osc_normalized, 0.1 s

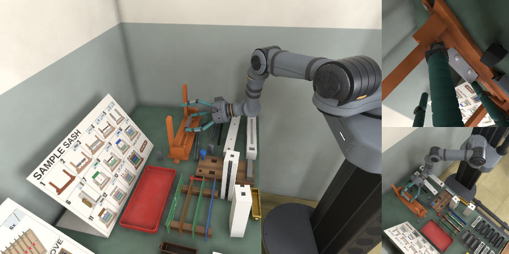R 648 -233 830, 95 -6 -30, -29 2 -96, 119. Base. Camera 478 601 1468, 14 -76 -64, -99 -15 -3

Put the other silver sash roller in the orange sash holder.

[0.000, 0.005, 0.013, 0.000, 0.000, 0.000, -0.86, 0.000, 0.000, 0.000]
